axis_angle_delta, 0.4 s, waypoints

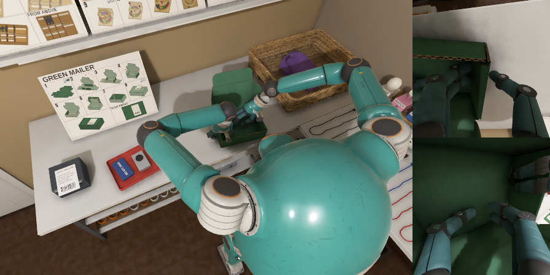R 468 -72 25, 6 52 -85, 8 85 52, 23, tips 0 -19 143, 12 21 146, -12 22 146. L 431 47 32, 21 -2 -98, 8 100 0, 30, tips 0 23 144, 12 -25 146, -12 -24 146. Base. Camera -119 346 936, 52 -22 -83, -37 -93 2

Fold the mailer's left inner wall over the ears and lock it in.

right position: -0.2 -0.4 -1.7; rotation: -0.60 0.80 0.03 0.7; gripper: 5.8; thumb: 0.0 -3.5 0.5; index: 0.0 0.1 0.0; middle: 0.0 0.0 0.0
left position: 0.2 0.2 -0.5; rotation: 0.77 0.64 0.02 0.5; gripper: 0.9; thumb: 0.0 -0.5 -0.1; index: 0.0 0.8 -0.1; middle: 0.0 0.7 -0.1
base: 0.0 0.0 0.0
